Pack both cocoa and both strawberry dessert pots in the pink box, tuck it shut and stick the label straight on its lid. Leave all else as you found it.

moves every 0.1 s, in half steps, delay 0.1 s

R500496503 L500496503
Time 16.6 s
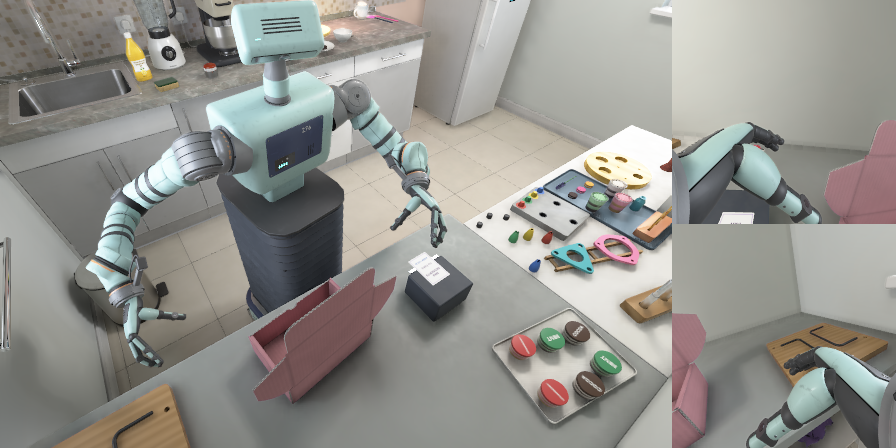C545 R413668332581557488482505402081t513490603i518589604m503590605e356658429 L543635377456554428423518561080t513510603i518411604m503411605e564665476

R500492503e494488498 L499492504
R500480503e482464497 L499480504e492488501
R499468504498500499500e475442497 L499466504498500499500e486476502
R499456504e474432495 L496456505e486464502
R498446503e474428491 L499446504e488456499
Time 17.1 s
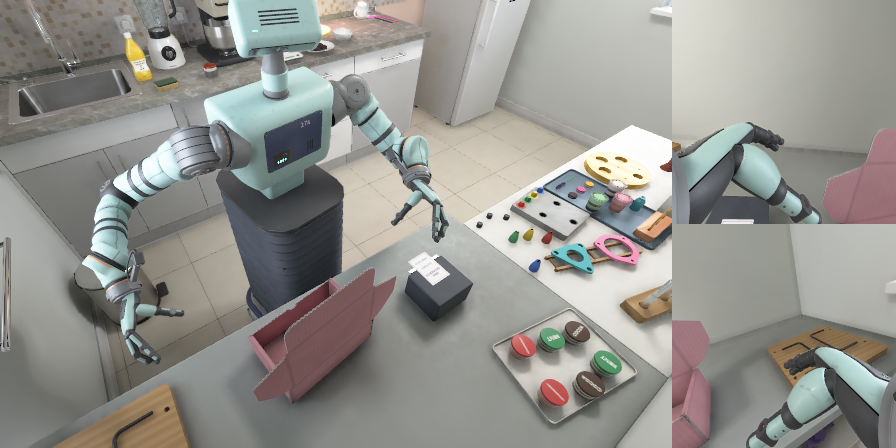C545 R413662333582556488482505402081t513490603i518589604m503590605e351646428 L543629377456554428423518561080t513510603i518411604m503411605e562660476

R500450503e479436492 L500448503e490456500
R500458503e486446495 L500458503e489460505
R500460503e489452495 L502462501e490462507
R500458503e489452495 L503460502e491460506
R500458503e489452495 L500460503e491460506
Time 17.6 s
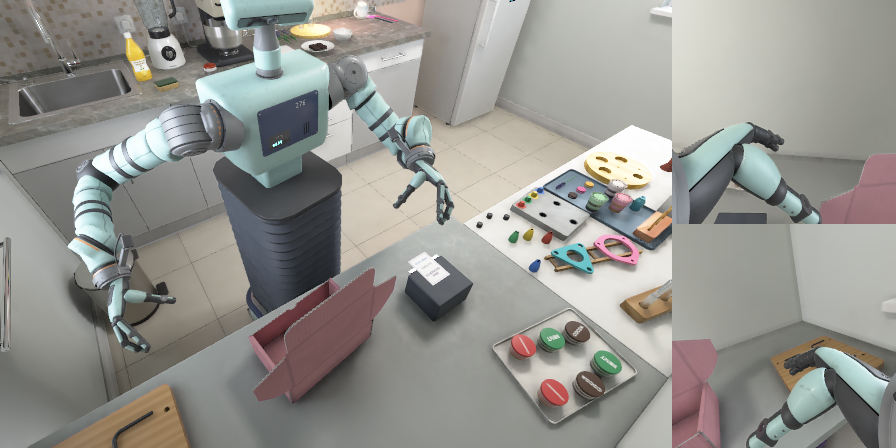C545 R413649333582556488482505402081t513490603i518589604m503590605e346630426 L543616377456554428423518561080t513510603i518411604m503411605e559648476

R500458503e492452494 L499462504e491460506
R500458503e492452494 L500460503e491460506
R500458503e492450494 L500458503e490460503
R500458503e492450494 L500460503e490460503
R502458501e492450494 L503462502e490462503
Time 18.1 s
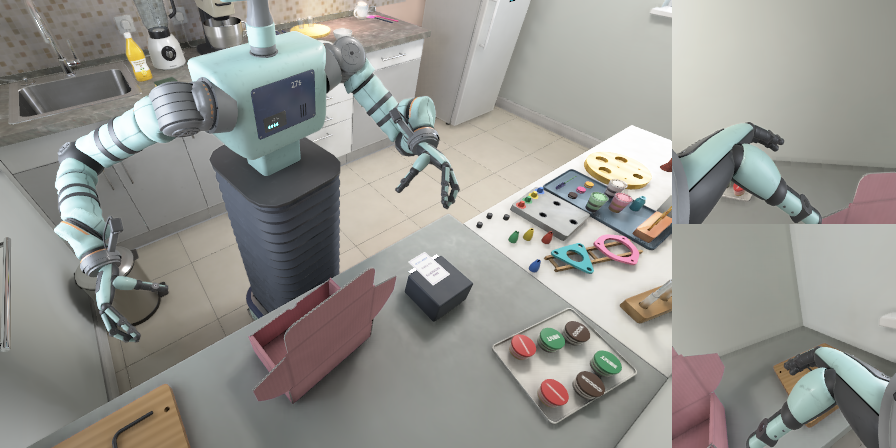C545 R413639333582556488482505402081t513490603i518589604m503590605e344619425 L543606377456554428423518561080t513510603i518411604m503411605e557639477

R502464501e494452495 L503466502e489464505
R500476503502500501500e495460496 L502478501e487472508
Re495474496 L500490503502500501500e490488503
hold
hold
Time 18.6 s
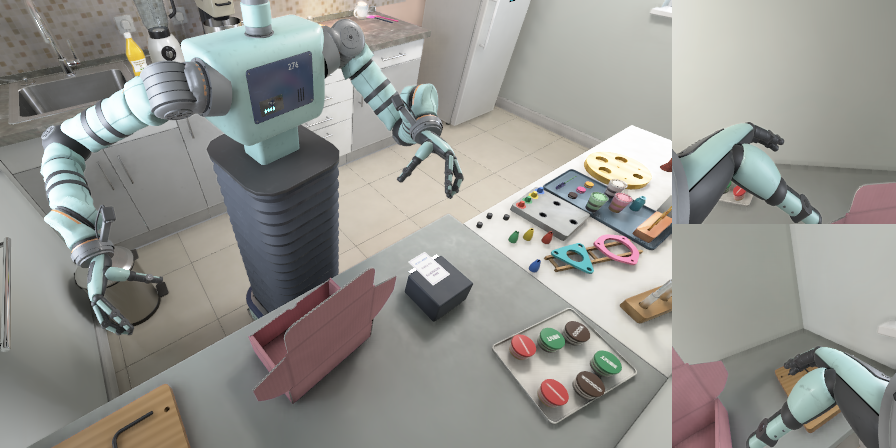C545 R413634333582557488482506402081t513490603i518589604m503590605e343607424 L543601377456554429423517561080t513510603i518411604m503411605e554631478

hold
hold
L521500518502496501500t500498501i500502501m500503500
L541504535504490501500t500492501i500508501m500508500
L558506553509486502500t500494501m500501500
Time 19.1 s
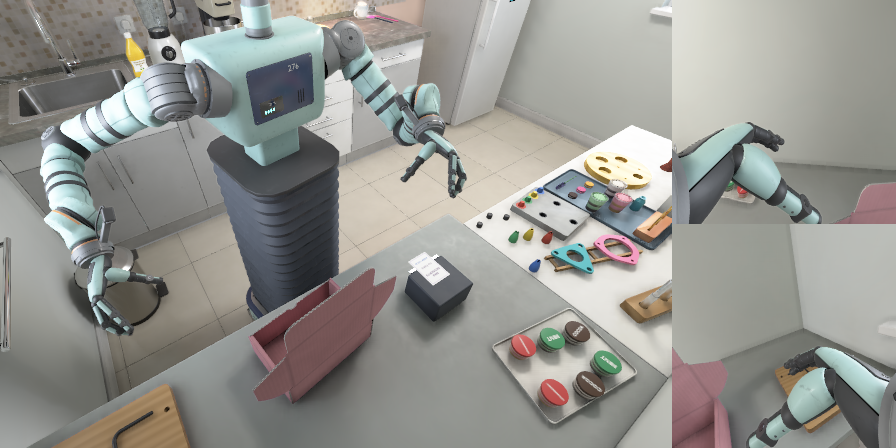C545 R413634332582557488482506402081t513490603i518589604m503590605e343607424 L546602379457555428421516560080t513509604i518412605m503412605e555631479

L573510563512482501500t500489502i500507501m500504500
L579510568514480501500t500498500i500501500
L580512566514480501500t500497500i500503500m500505500
L580512566514480501500t500499499m500505500
L580512566514480501500t500494500i500503500m500503500
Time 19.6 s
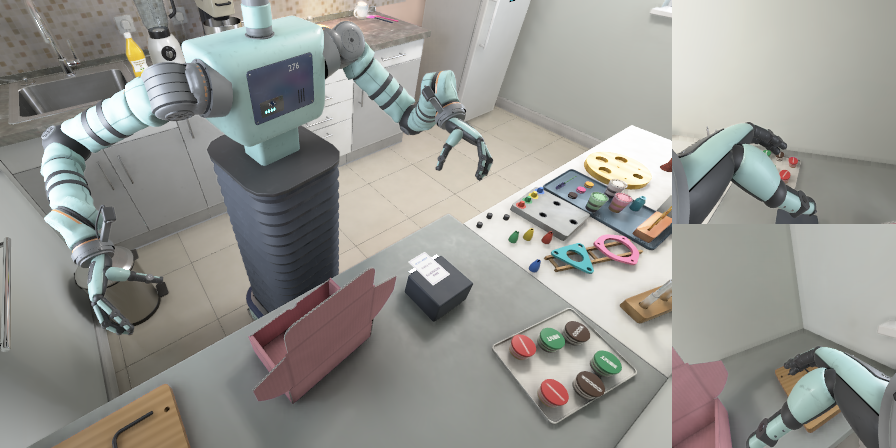C545 R413634333581557488482506402081t513490603i518589604m503590605e343607424 L567606397469563429412509546067t513500605i518422606m503419605e561630494

L582512568514478501500t500481500i500512500m500507500
L582512568514478501500t500497500i500501500m500502500
L580512566513480502500t500506499i500496499
L580512566514480501500m500498500
L580510566513480499500e506486539
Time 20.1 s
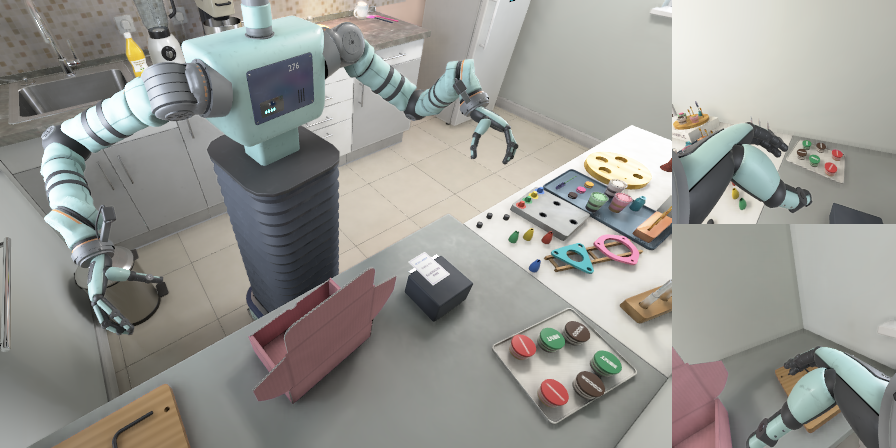C545 R413634333582557488482506402081t513490603i518589604m503590605e343607424 L590610415482572433404503529059t513495605i518424605m504423605e566626509

L575512563513480499500i500499500
L562510551512484501500t500501500
L544506538509488502500
L523500519
L508498506501496498500
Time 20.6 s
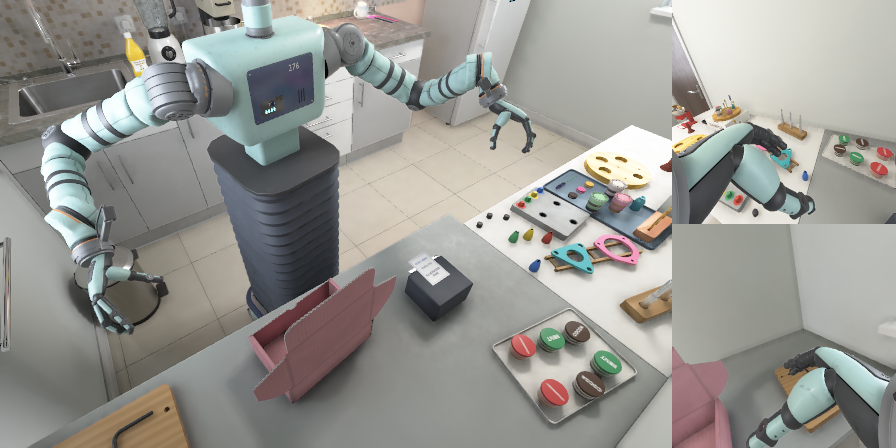C545 R413633333581557488482506402081t513490603i518589604m503590605e343607424 L607614429490578438401500515064t513499604i518422605m504422605e567622518

hold
L497498500500500500500
hold
L500496500
B501501495
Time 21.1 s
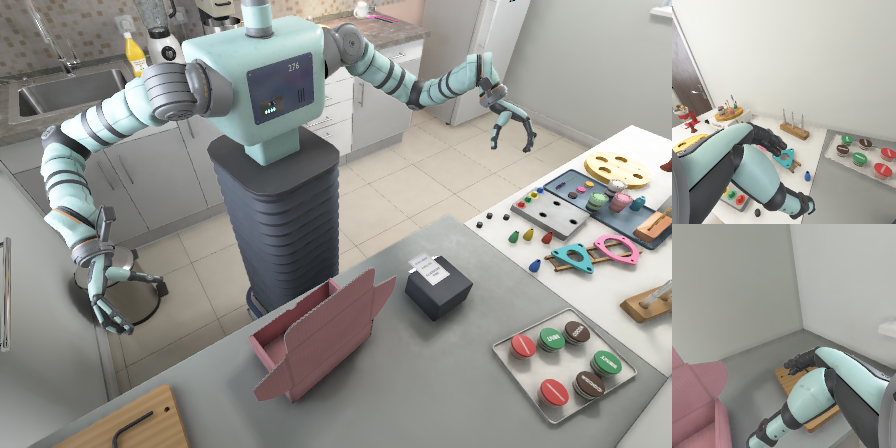C545 R413633333581557488482506402081t513490603i518589604m503590605e343607424 L608614430491578438401500514064t513499604i518422605m504422605e567622518

B502502486
L502498501 B502503476
B503505467
B505506459
B506507451
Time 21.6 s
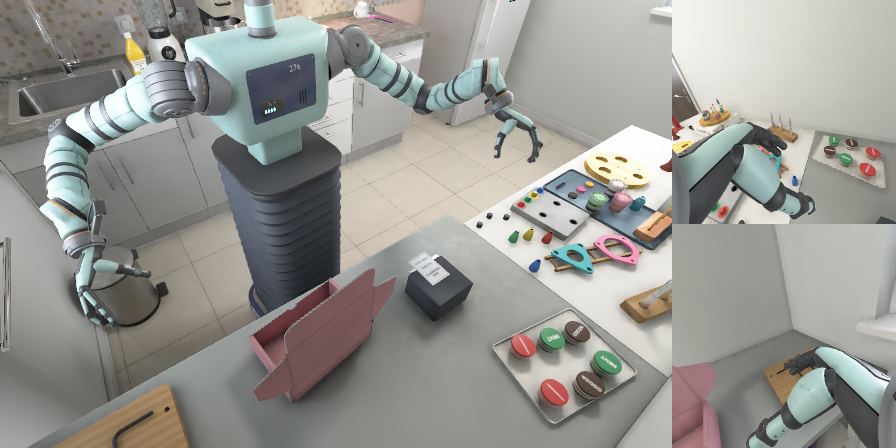C545 R404634337580557481474506404081t513490603i518589604m503590605e341607432 L606613417486578439403500522064t513499604i518422605m504422605e572621510

B506509443
B507510437
B508510431
B509510427
B509511424
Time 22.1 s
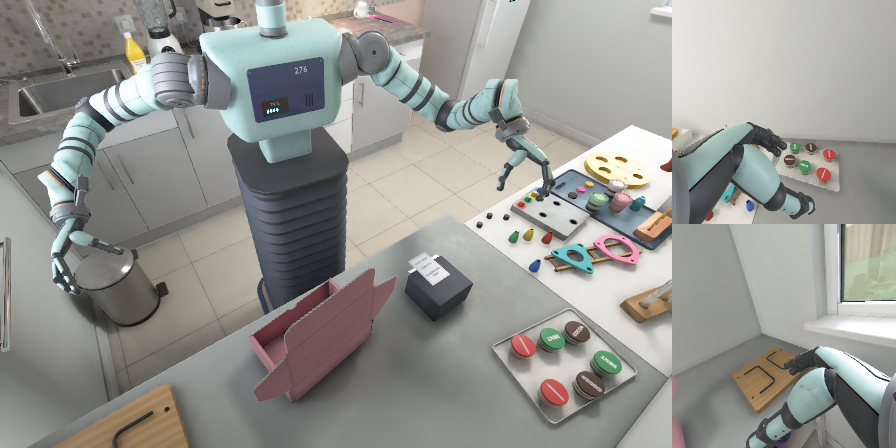C545 R380633354573557463451506413081t513490603i518589604m503590605e342607459 L596613383472578444411500545064t513499604i518422605m504422605e584621483

B509511422
B509511422
B509511423
B509511424
B509511427
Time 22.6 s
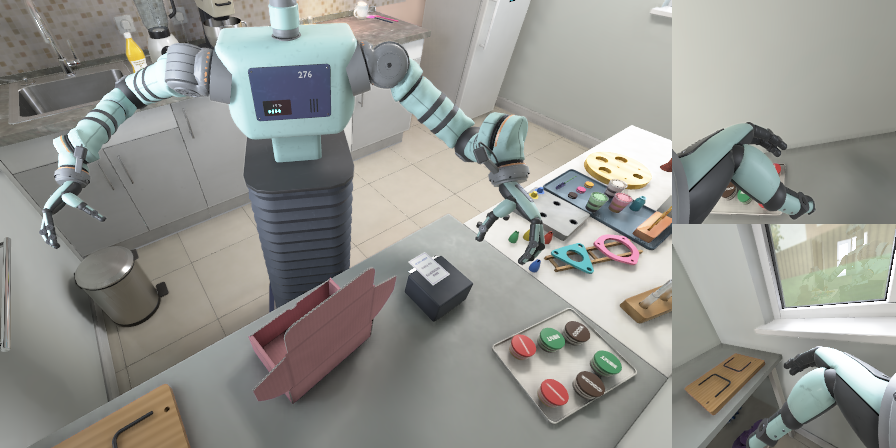C545 R357633381559557442428506431081t513490603i518589604m503590605e352607493 L571613345457578455428500569064t513499604i518422605m504422605e591621444

B508510431
B507509437
B507508443
B506507450
B504506458
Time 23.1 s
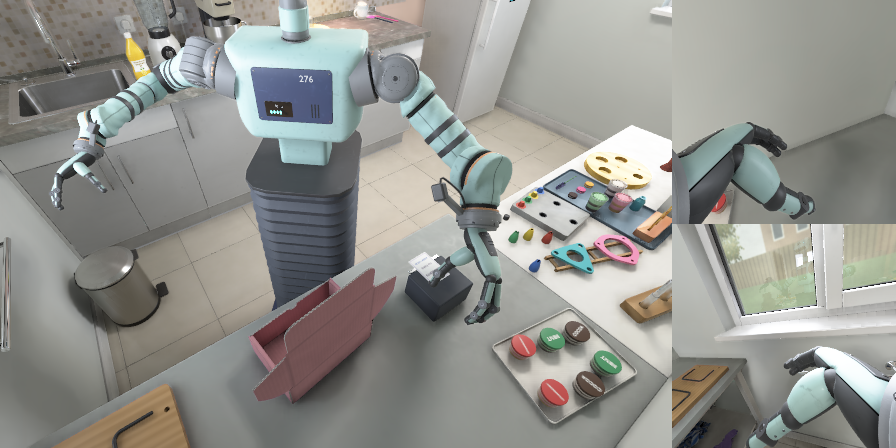C545 R345633409543557430413506451081t513490603i518589604m503590605e368607519 L544614320447578467447500585064t513499604i518422605m504422605e587621410

B503505467
B503504476
B502503485
hold
hold
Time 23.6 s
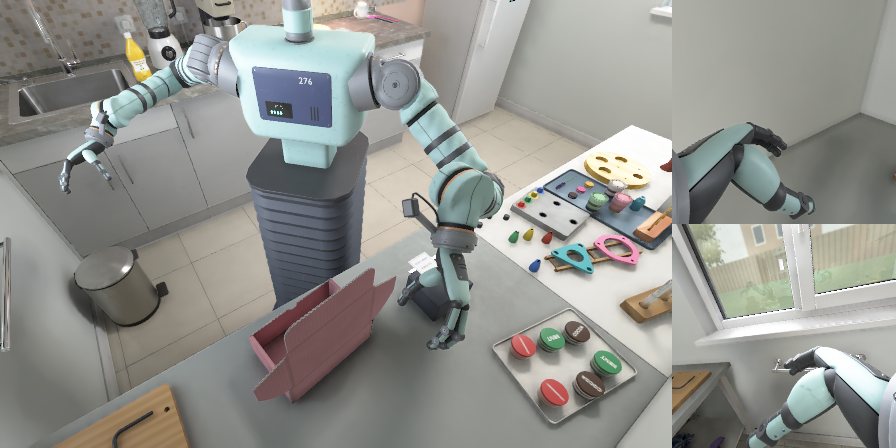C545 R342633420536557426408506460081t513490603i518589604m503590605e378607529 L531614313444578473456500590064t513499604i518422605m504422605e582621396

hold
hold
hold
hold
L504500501
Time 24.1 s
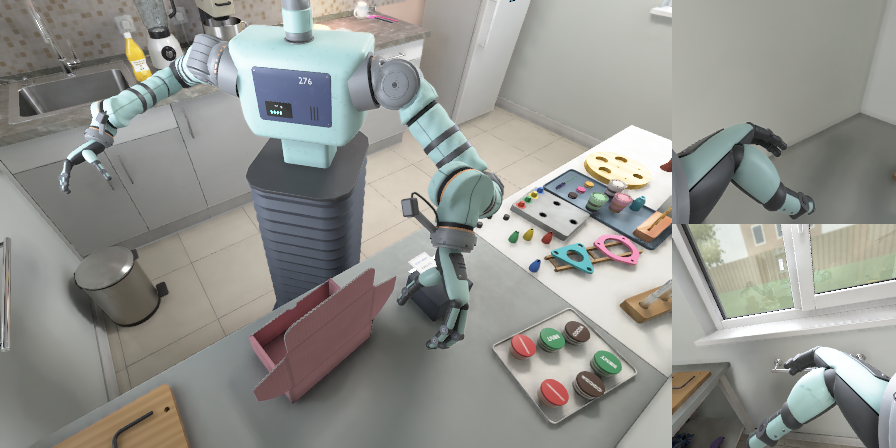C545 R342633420536557426408506460081t513490603i518589604m503590605e378607529 L531613313444578473456500590064t513499604i518422605m504422605e582621396

L522508507504494498500
L542518514508484496500
L565528520510478493500
L581536525514474491500
L589540528515470489500
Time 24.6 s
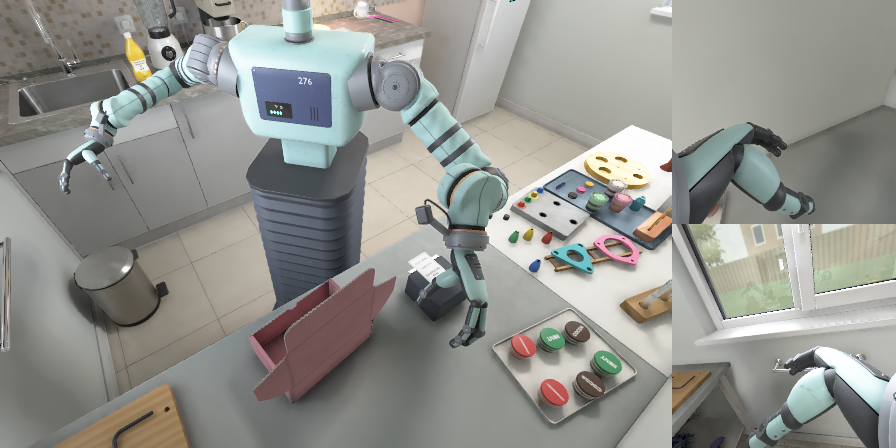C545 R342633420536557426408506460081t513490603i518589604m503590605e378607529 L545620317452583471442495582064t513499604i518422605m504422605e588621403

L590544526515470489500
L592544523515470489500
L592544523515470489500
L592542523515472489500e517502535
L591544525513474489500
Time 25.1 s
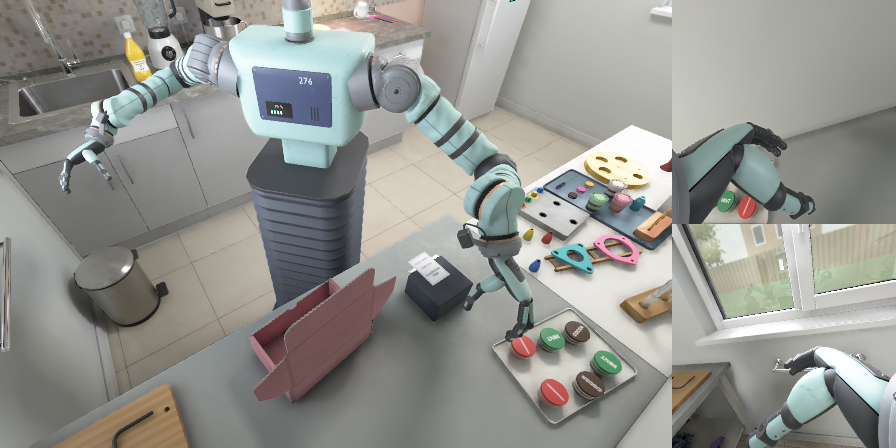C545 R342633420536557426408506460081t513490603i518589604m503590605e378607529 L569632323467590472423492563064t513499604i518422605m504422605e594620411

L591542525510478490500
L593540529509480492500
L593540529509482492500
L593538529509482492500
L592538530506482492500
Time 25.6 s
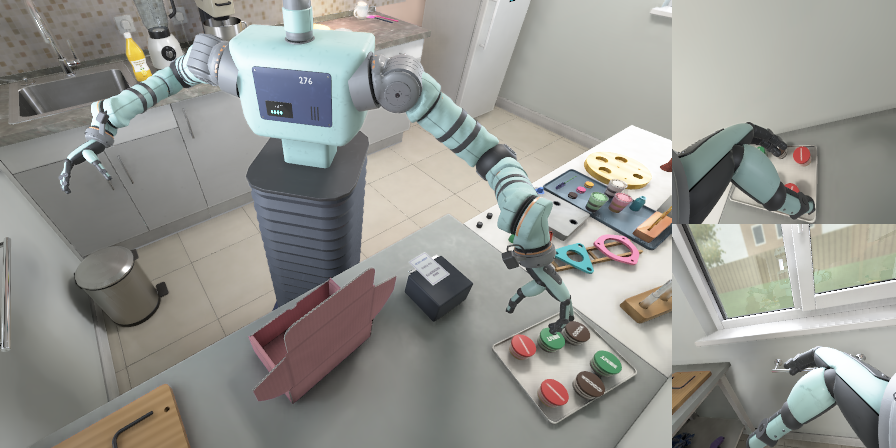C545 R342633420536557426408506460081t513490603i518589604m503590605e378607529 L598645332481595476411493544064t513499604i518422605m504422605e599620424

L592538530506484492500
L592538530506486492500
L591538532506484492500
L589542531508484493500
L589544528506486495500
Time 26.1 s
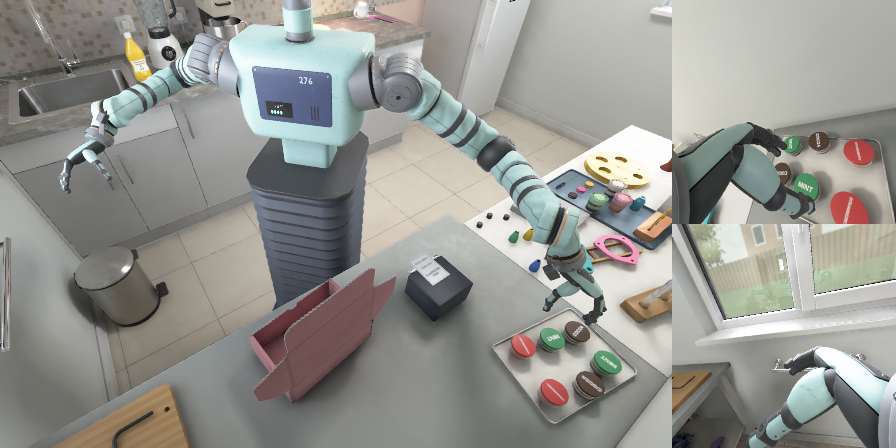C545 R342633420536557426408506460081t513490603i518589604m503590605e378607529 L624657341490597480405496530064t513499604i518422605m504422605e601620431

L583550526505486494500
L575554523505486494500
L554552515504490495500
L530544507501494496500
L512526501
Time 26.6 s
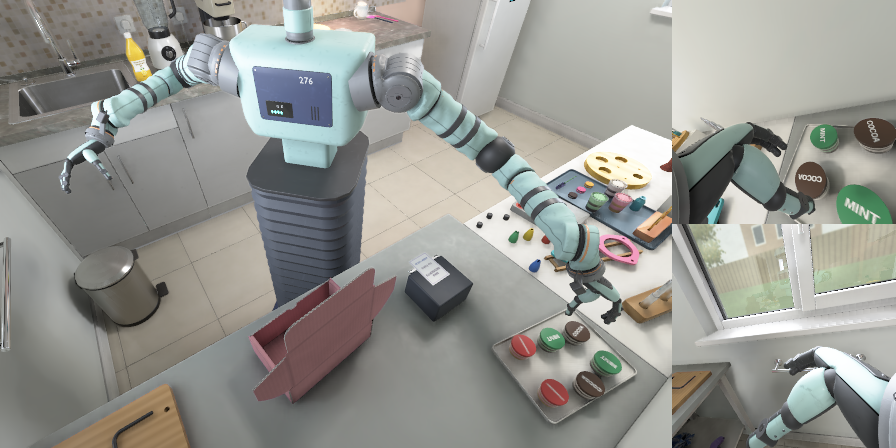C545 R343633420536557426408505460081t513490603i518589604m503590605e378607529 L642671347495598483402499520064t513499604i518422605m504422605e600621431

L502506501501500498500
hold
L498496499
L498500499
L498514496
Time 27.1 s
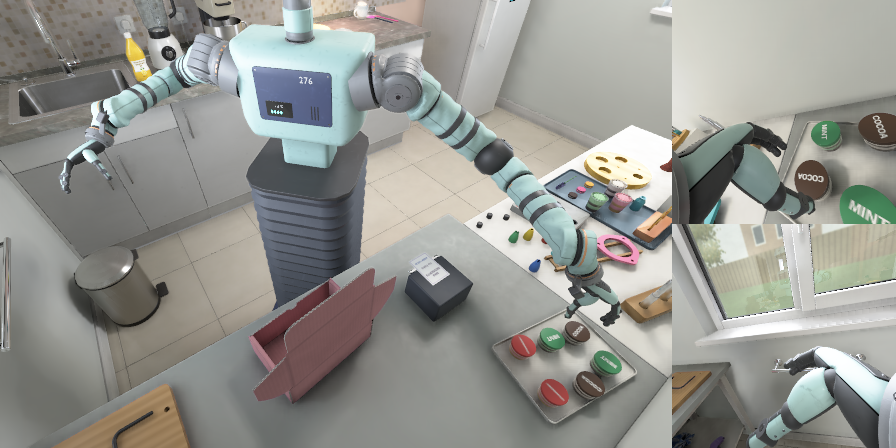C545 R342633420536557426408506460081t513490603i518589604m503590605e378607529 L642673347496598483402500520064t513499604i518422605m504422605e600622430

L498528493
L498538493
L498542493t500496500i500504500m500503500
L496540495i500502500m500501500
L496532495498500499500t500492501i500505501m500502500
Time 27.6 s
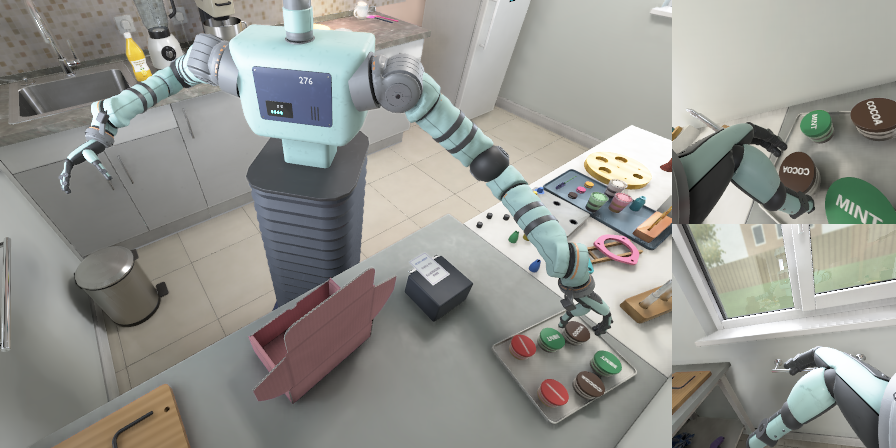C545 R342633420536557426408506460081t513490603i518589604m503590605e378607529 L642684345496599483402500520060t513496604i518424605m504424605e596625426

L497518498t500498500i500503500m500503500
Lt500495500i500504500m500502500
Lt500501500i500501500m500502500
Lt500497500i500502500m500502500
Lt500492500i500505500m500504500
Lt500496500i500504500m500504500
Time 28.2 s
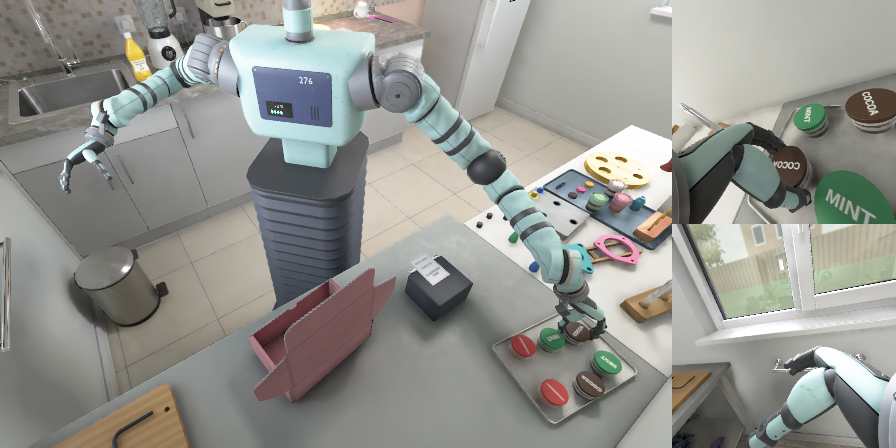C545 R342633420536557426408506460081t513490603i518589604m503590605e378607529 L642686345497598483402500520050t513491605i518429605m504427605e595626426

Lt500496500i500505500m500505500
Lt500502500i500499500m500505500
Li500499500m500505500
Lm500502500
Lt500494500i500504500
Lt500488498i500508499m500501499
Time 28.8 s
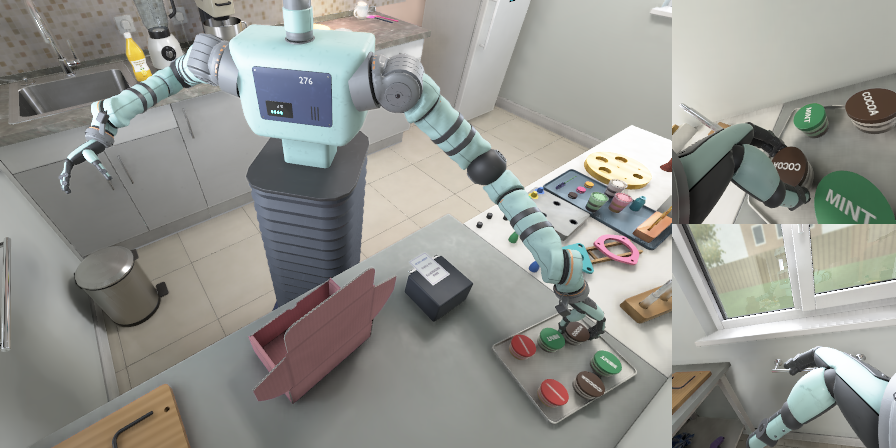C545 R342633420536557426408506460081t513490603i518589604m503590605e378607529 L642686345497598483402500520046t513491605i518431605m504434606e595626426

Lt501484498i500509499m500503499
Lt501487498m500504499
Lt501487498i499510499m500507499
hold
Lt501487498m500506499
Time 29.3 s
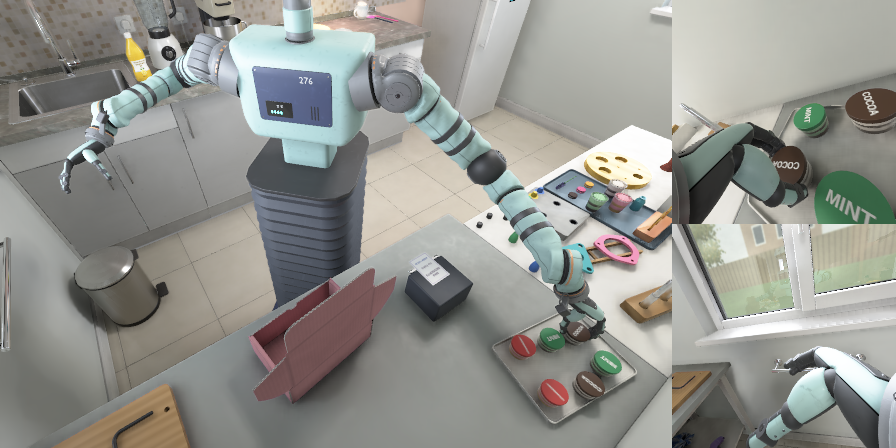C545 R342633420536557426408506460081t513490603i518589604m503590605e378607529 L642686345497598483402500520040t513487604i518433605m503434605e595626426

hold
hold
hold
L498496499
L498494499
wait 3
L496476502e511490508
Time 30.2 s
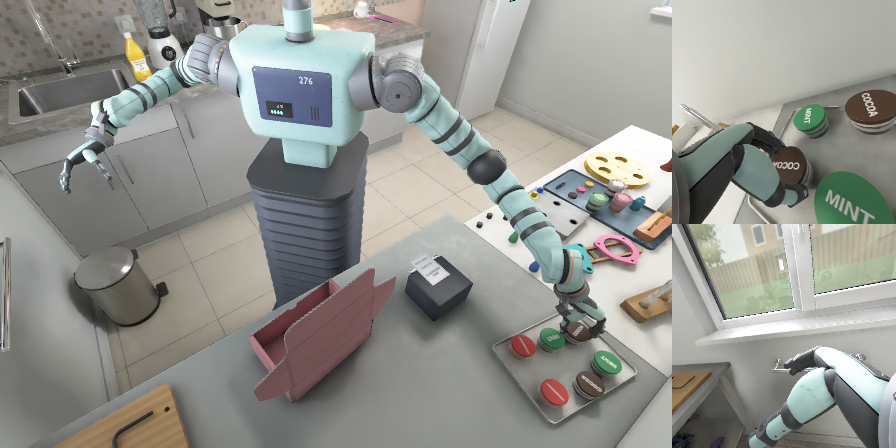C545 R342633420536557426408506460081t513490603i518589604m503590605e378607529 L642686345497598483402500520040t513487604i517434605m503434605e595626426

L491454506e519484519
L470442510502498501500
L447434515502496501500
L424440519500494500500
L409450523500494500500
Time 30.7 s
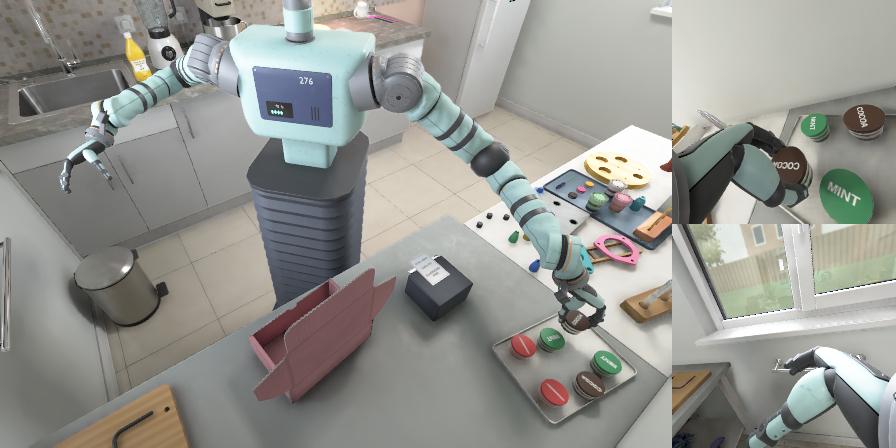C545 R343633420536557426408505460081t513490603i518589604m503590605e378607529 L635674347497598483402500519040t513487604i517434605m503434605e598624432

L402464525502496501500
L399474525502496501500e477530518
L397480526e472532514
L395482525502502501500e466538510
L396486523502506501500e461540506
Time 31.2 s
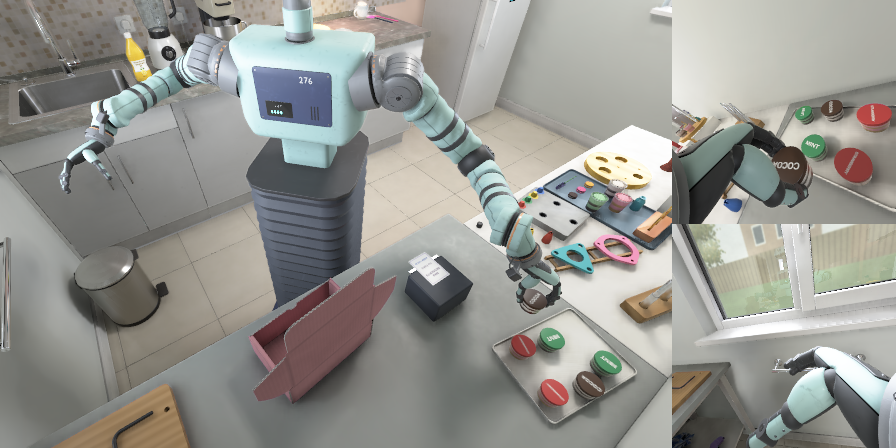C545 R342633420536557426408506460081t513490603i518589604m503590605e378607529 L608665354498598483401501514040t513487604i517434605m503434605e593632439

L396490520502510501500e459538505
L394490519502516501500e459534502
L393492518502520501500e456534502
L394496516500522503500e457532501
L394496516500524503500e460528498
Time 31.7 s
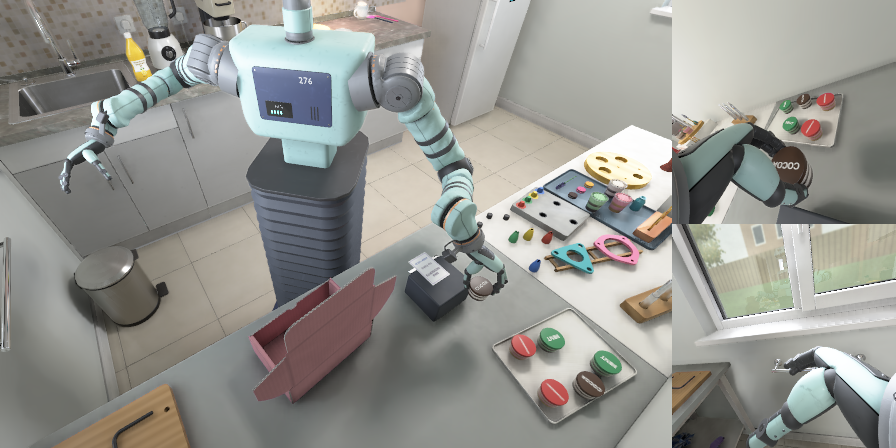C545 R342633420536557426408506460081t513490603i518589604m503590605e378607529 L580662360497599483403501526040t513487604i517434605m503434605e582642441

L392496515502526501500t500486498i500509499e461524496
L393498513502528501500e463520493
L393500513502530501500e469516492
L393500513500532503500e471516486
L395500512500534503500e473514483
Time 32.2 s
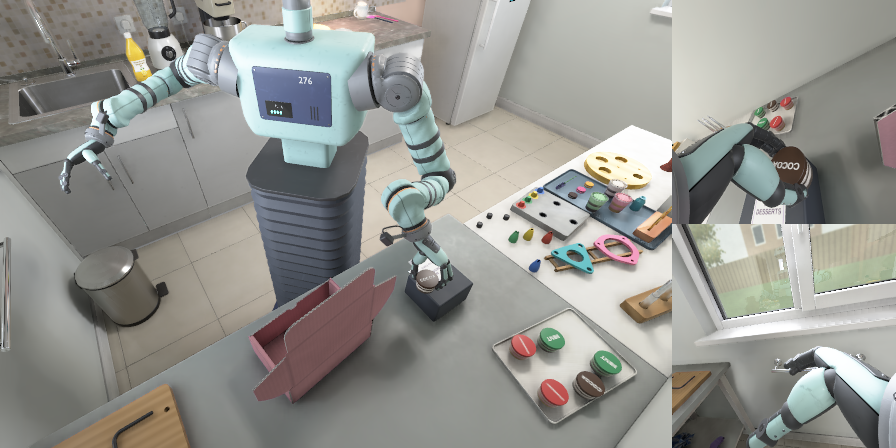C545 R342633420536557426408506460081t513490603i518589604m503590605e378607529 L547661365492599485415501552040t512487604i518434605m503434605e570648439

L393502511502536501500e471512476
L394500509502536501500e470510470
L394498506500538503500e468510466
L396496503500538503500e465508460
L398494500502536501500e463504453
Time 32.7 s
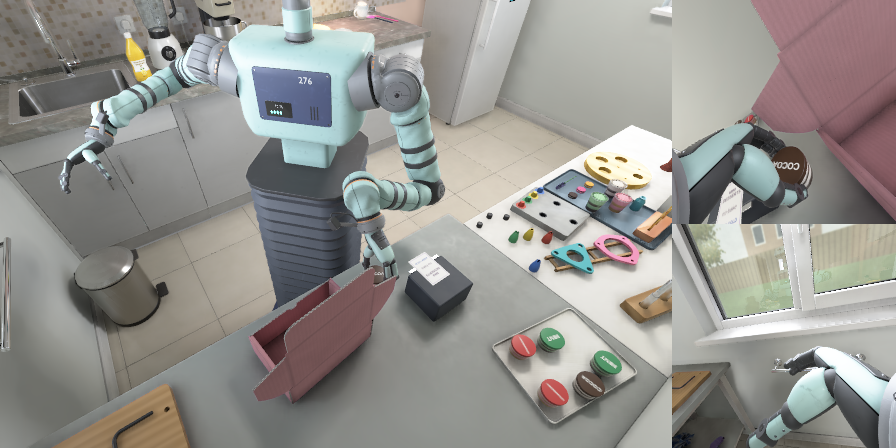C545 R342633420536557426408506460081t513490603i518589604m503590605e378607529 L521662368488599488434501575040t512487604i518434605m503434605e563651433

L403490493502536501500e463498446
L413486480500538503500
L441478452500536503500
L472482430500530503500
L489526440500520503500
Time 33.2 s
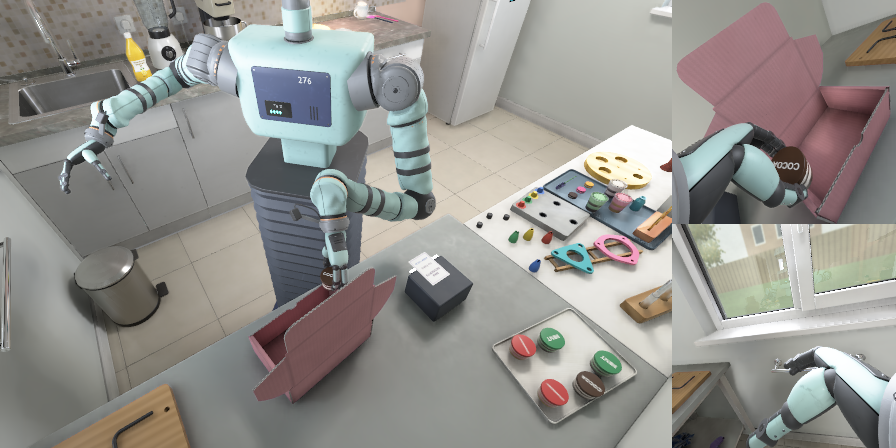C545 R342634420536557426408506460081t513490603i518589604m503590605e378607529 L497659363485599494463500593040t512487604i518434605m503434605e556649416

L499574464502510501500e549468467
L503592485e541480488
L502590497499502502500e526492502
L502572501e514496505
L502554501e506498505
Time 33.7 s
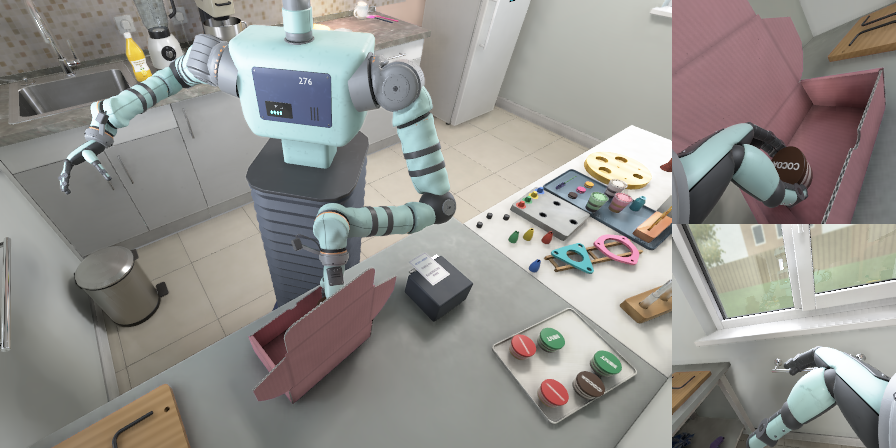C545 R342633420536557426408506460081t513490603i518589604m503590605e378607529 L496676354484599496472500596040t512487604i518434605m503434605e565643408

L500538500e503500502
L501526498t501490498i500507499m500504499
L503512500t500497500i500502500m500501500
L503502500t500501500i500499500m500499500
Lt500501500i500498500
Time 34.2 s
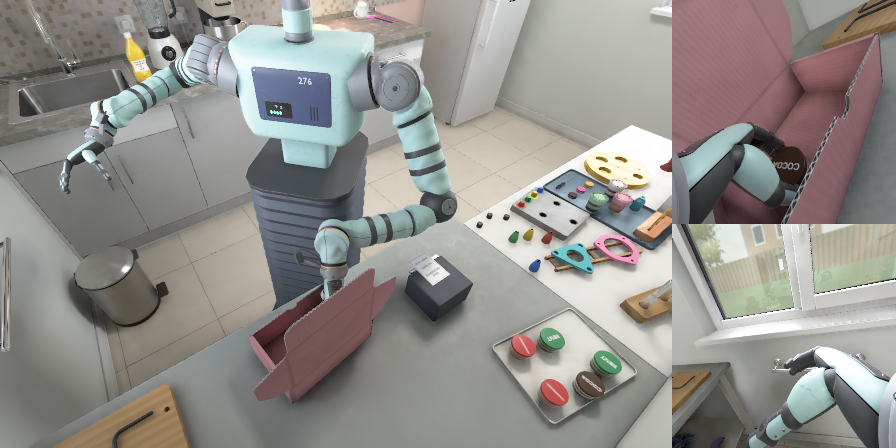C545 R342634420536557426408506460081t513490603i518589604m503590605e378607529 L495687354484599495473500596041t512488604i518434605m503434605e565643409

Lt500501500i500498500m500498500
Lt500502500i500498500m500497500
Lt500505500i500495500m500494500
Lt500506500i500495500
Lt501504500
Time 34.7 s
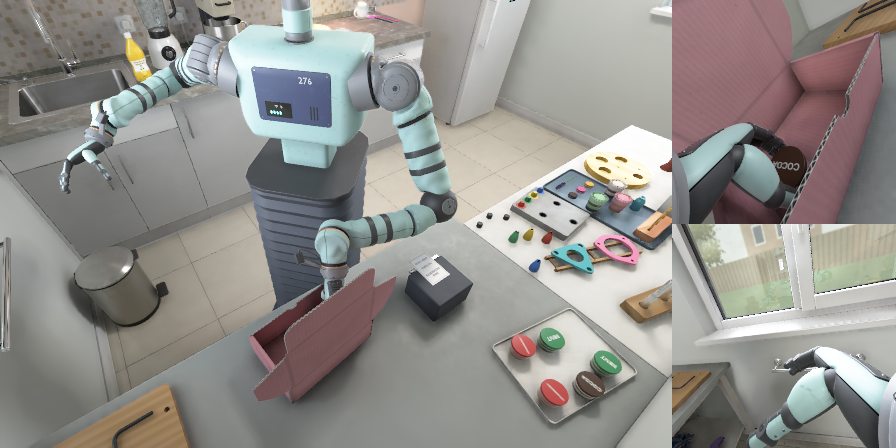C545 R342634420536557426408506460081t513490603i518589604m503590605e378607529 L496687354484599495473500596051t512492604i518429605m503429605e565643409

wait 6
L503498500
hold
hold
L502474501
L502446501
L501420498e495498494
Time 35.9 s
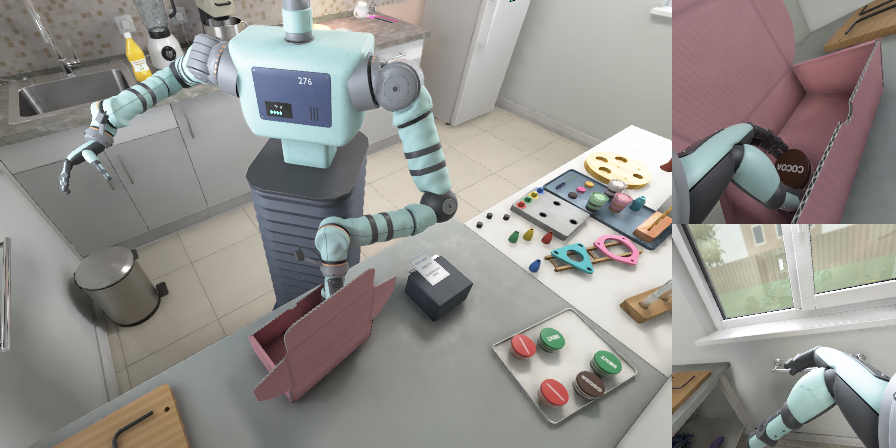C545 R342633420536557426408506460081t513490603i518589604m503590605e378607529 L496681355484599495473500596056t513495605i518426605m503427605e565643409

L500404503e489500492
L502410521499494504500e479514512
L506430542497486508500t500503500i500498500m500497500e474528538
L514476562495476511500t500504500i500496500m500496500e491530563
L525518571494470515500e516524579
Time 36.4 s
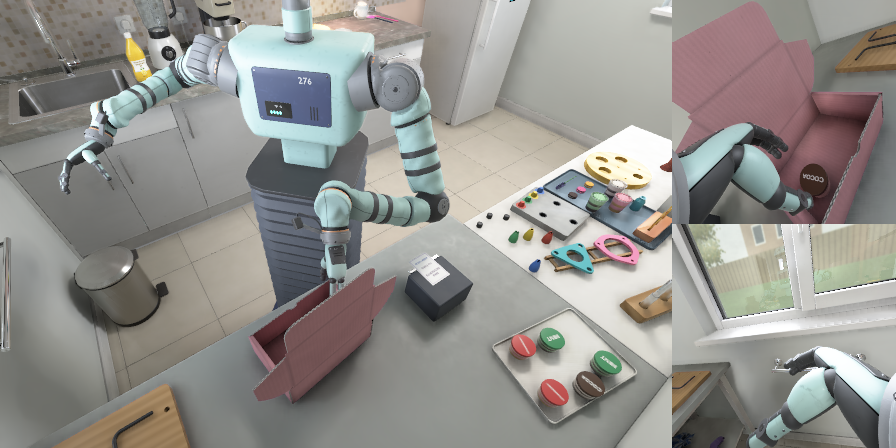C545 R342634420536557426408506460081t513490603i518589604m503590605e378607529 L496662361479598492466500594058t513496605i518425605m503425605e562646412

L552526551495468514500e540508574
L579518521495466511500e554492562
L596510498494464508500e559480551
L602506486495466506500e559474541
L605500478496468505500e557470534
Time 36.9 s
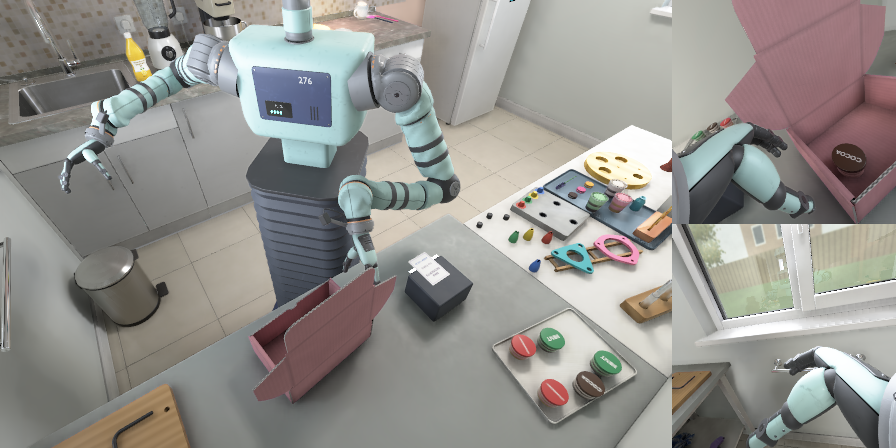C545 R342633420536557426408506460081t513490603i518589604m503590605e378607529 L518667368473594478435500576063t513499605i518423605m503423605e577644433

L606496474495468504500e551468528
L603494471495470504500e548466523
L602494469496470502500e541466518
L604494467496472502500e538466516
L602494466496474502500e535464513
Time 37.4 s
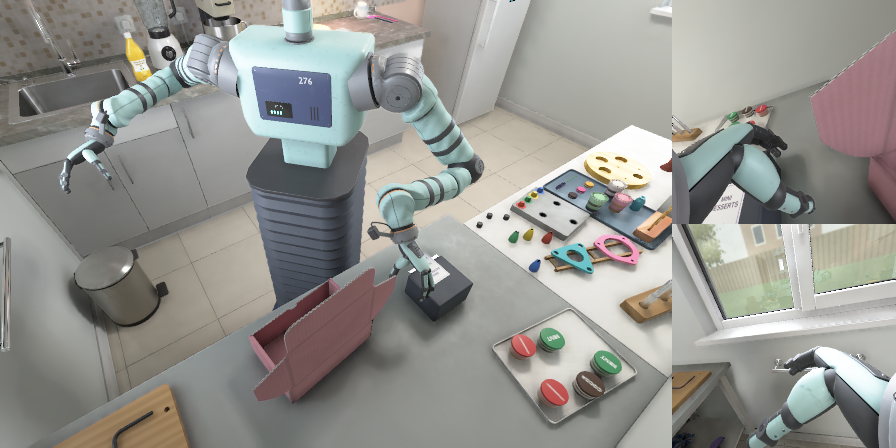C545 R342633420536557426408506460081t513490603i518589604m503590605e378607529 L547666360477592467416499555063t513499605i518423605m503423605e591634439

L602494466494476501500e533464509
L600494465494476501500e530466507
L602498463494478501500e526468505
L600498462494482501500e524468501
L600498459494484501500e522470497
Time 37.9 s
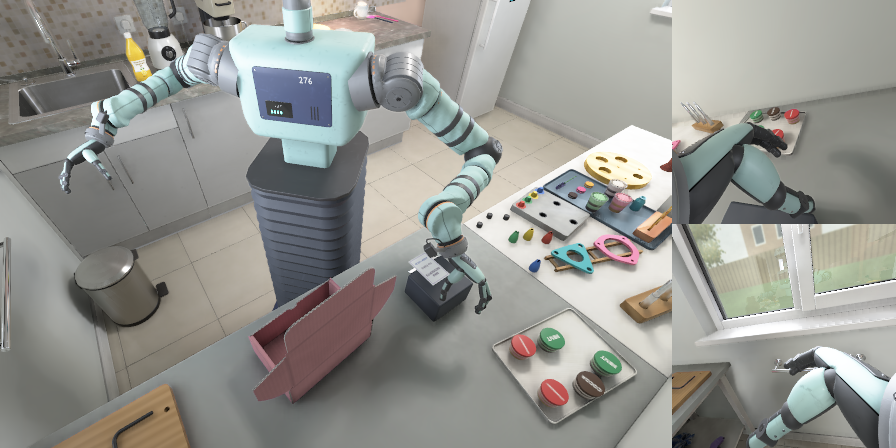C545 R342633420536557426408506460081t513490603i518589604m503590605e378607529 L573665351483590459407500537063t513499605i518423605m503423605e598626441

L600498459494486501500e519472494
L600500459494488501500e516474492
L598502458493492500500e513476485
L599502453492494501500e511476481
L597504452493496502500e509480474
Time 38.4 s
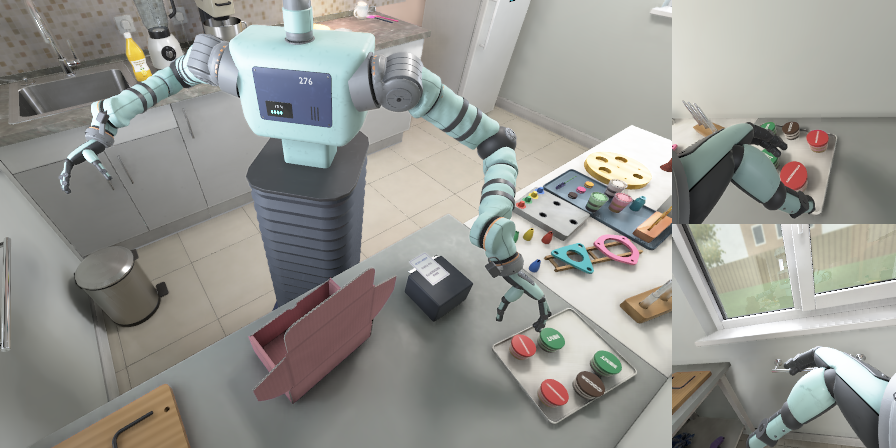C545 R342633420536557426408506460081t513490603i518589604m503590605e378607529 L601665339486587452404500527063t513499605i518423605m503423605e603618438

L596506451493498500500e504484468
L596510451493500500500
L591514450494500501500
L584522453494500501500
L561528461496500499500
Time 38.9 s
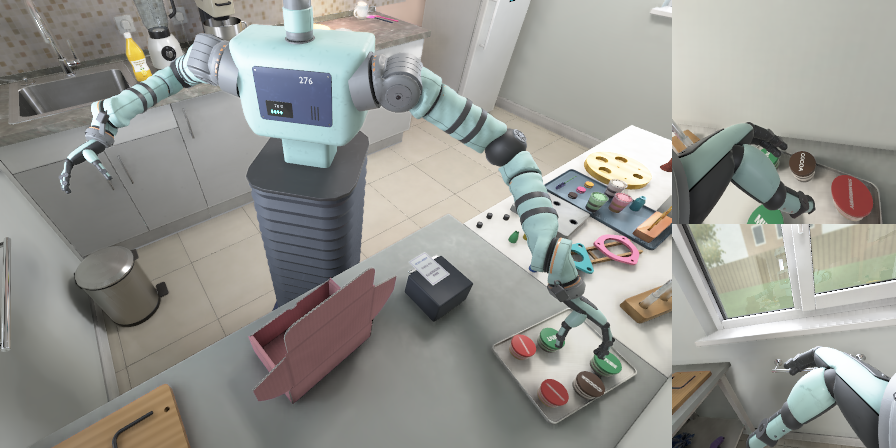C545 R342633420536557426408506460081t513490603i518589604m503590605e378607529 L630669324484583446403499526063t513499605i518423605m503423605e603614425

L537532470497500498500
L515520483498500499500
L501506496
hold
hold
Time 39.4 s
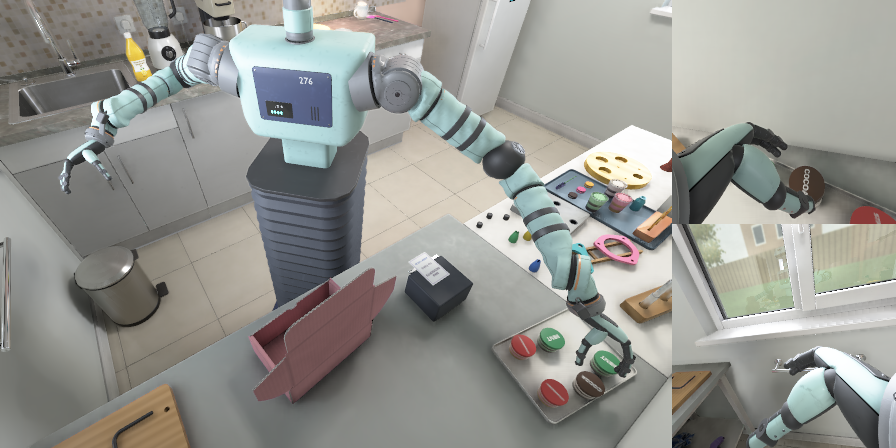C545 R342633420536557426408506460081t513490603i518589604m503590605e378607529 L636674320485582445403500526063t513499605i518423605m503423605e600616419

hold
hold
L497498498
hold
hold
hold
